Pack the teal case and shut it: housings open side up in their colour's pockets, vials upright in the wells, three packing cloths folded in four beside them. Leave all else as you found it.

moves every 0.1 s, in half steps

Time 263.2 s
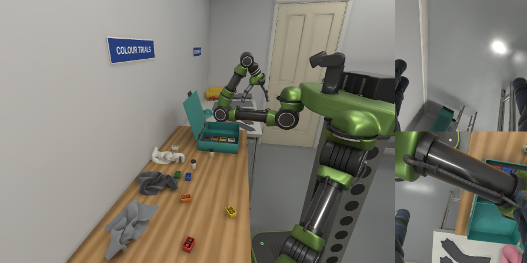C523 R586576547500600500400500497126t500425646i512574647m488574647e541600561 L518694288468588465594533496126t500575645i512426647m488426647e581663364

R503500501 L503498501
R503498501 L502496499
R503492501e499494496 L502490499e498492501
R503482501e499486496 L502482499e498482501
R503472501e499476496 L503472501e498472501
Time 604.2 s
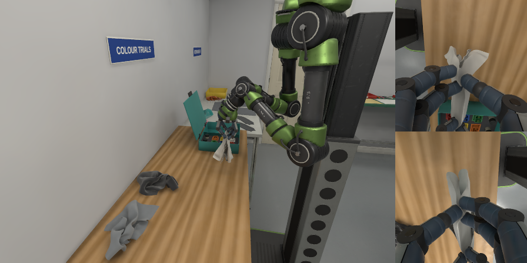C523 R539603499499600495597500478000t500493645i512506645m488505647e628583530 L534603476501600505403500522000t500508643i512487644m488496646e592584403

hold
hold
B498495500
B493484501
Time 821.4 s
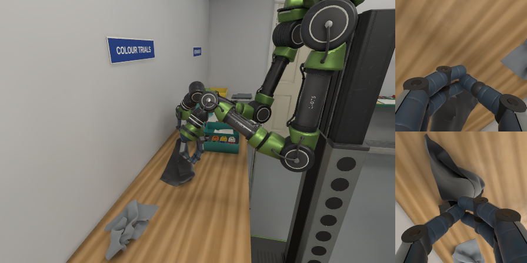C523 R484605485500600499585500448000t500496646i512505647m488506647e577580498 L493605426500600500407500463000t500506644i512498646m488497646e581585400

R529450545502514499500 L487450538500508500500
R531450545502514499500 L487450538500508500500
R533450544500516500500 L487450540500508500500
R534450542500516500500 L489450539500508500500m500501499
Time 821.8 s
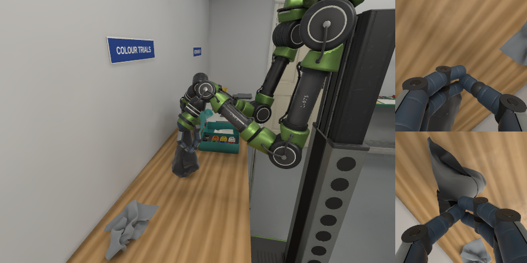C523 R488597492500600500581500442000t500496646i512505647m488506647e578580500 L491597432500600500406500467000t500506644i512497646m488497646e573585404

R534452542500516500500 L489450539500508500500
R536450539499514498500 L491450538500510500500
R534448535499514498500 L493448536500510500500i500501500m500501500
R535446531501512497500 L494446533500510500500
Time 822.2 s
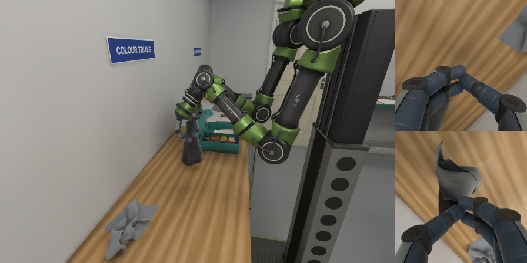C523 R494589499500600499575500434000t500496646i512505647m488506647e578581501 L488589439500600500404500472000t500506644i512497646m488497645e566583409

R536446526502510499500 L495444529500510500500
R532452521502508499500 L497452522502508499500t500499500
R526462515 L499462517502508499500
R517476507 L501476510
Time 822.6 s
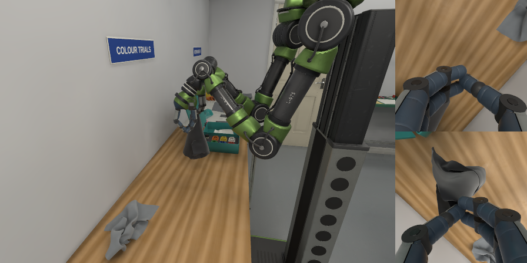C523 R499580504500600500571500430000t500496646i512505647m488506647e577580502 L487580443500600500403500477000t500506644i512498646m488497646e560581414

L503488503
Lt500499500
hold
hold
